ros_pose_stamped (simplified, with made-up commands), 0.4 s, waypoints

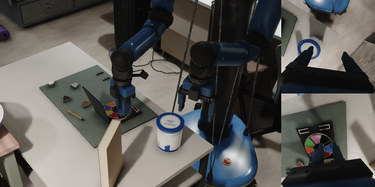R 477 -196 49, 0 0 -100, 39 92 -1, 29. L 488 95 168, 0 0 -100, 0 100 0, 94. Base. Camera 1441 424 1004, -69 -39 -61, -50 87 1
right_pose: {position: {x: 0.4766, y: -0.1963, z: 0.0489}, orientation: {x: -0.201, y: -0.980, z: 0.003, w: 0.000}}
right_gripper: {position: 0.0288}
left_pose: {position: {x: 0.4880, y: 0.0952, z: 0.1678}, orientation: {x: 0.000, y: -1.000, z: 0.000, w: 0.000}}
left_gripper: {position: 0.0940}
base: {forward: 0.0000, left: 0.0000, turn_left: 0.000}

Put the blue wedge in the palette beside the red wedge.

right_pose: {position: {x: 0.4782, y: -0.1972, z: 0.0361}, orientation: {x: -0.201, y: -0.980, z: -0.001, w: -0.002}}
right_gripper: {position: 0.0238}
left_pose: {position: {x: 0.4882, y: 0.0952, z: 0.1678}, orientation: {x: 0.000, y: -1.000, z: 0.000, w: 0.000}}
base: {forward: 0.0001, left: 0.0001, turn_left: 0.000}
